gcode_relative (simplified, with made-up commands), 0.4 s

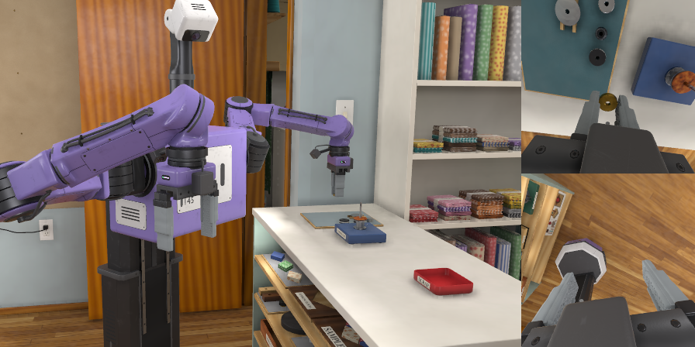R 415 -355 232, 0 0 -100, 0 -100 0, 94. L 157 611 122, 0 0 -100, 75 -66 0, 26. Base. Camera 1087 -1041 506, -59 79 -17, 80 61 1

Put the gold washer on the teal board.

T2 G91 G1 X-10.6 Y6.0 Z-70.1 A0.0 B0.0 C0.0 S15.9
